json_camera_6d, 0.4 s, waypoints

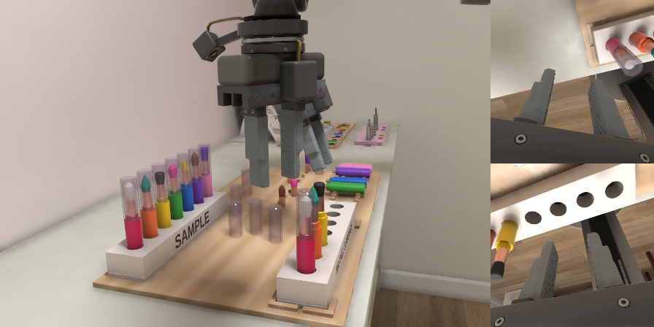R 124 -5 708, 34 94 7, 45 -23 86, 33. L 32 8 465, 4 97 23, 75 -18 64, 36. Base. Camera 315, -4 -97 -24
{"right": {"position": [0.124, -0.005, 0.708], "rotation": [-0.822, 0.265, 0.503, 0.454, -0.229, 0.861], "gripper": 0.033}, "left": {"position": [0.032, 0.008, 0.465], "rotation": [-0.662, -0.152, 0.734, 0.749, -0.181, 0.638], "gripper": 0.036}, "base": [0.000, 0.000, 0.000]}

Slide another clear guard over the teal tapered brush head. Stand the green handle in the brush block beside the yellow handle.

{"right": {"position": [0.161, -0.005, 0.851], "rotation": [-0.832, 0.319, 0.454, 0.394, -0.236, 0.888], "gripper": 0.033}, "left": {"position": [0.041, 0.010, 0.616], "rotation": [-0.571, -0.178, 0.802, 0.820, -0.161, 0.549], "gripper": 0.036}, "base": [0.000, 0.000, 0.000]}
